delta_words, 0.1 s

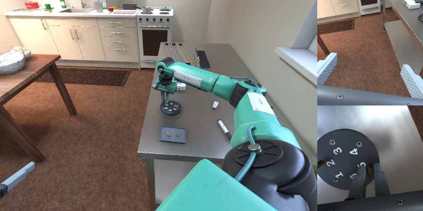R 37 547 703, 0 100 1, -90 0 44, 14. L -377 354 218, 11 38 92, 93 29 -23, 110. Camera 586, 0 64 77, 100 0 0

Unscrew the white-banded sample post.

R right 0 cw 28 L right 0 tipaway 0
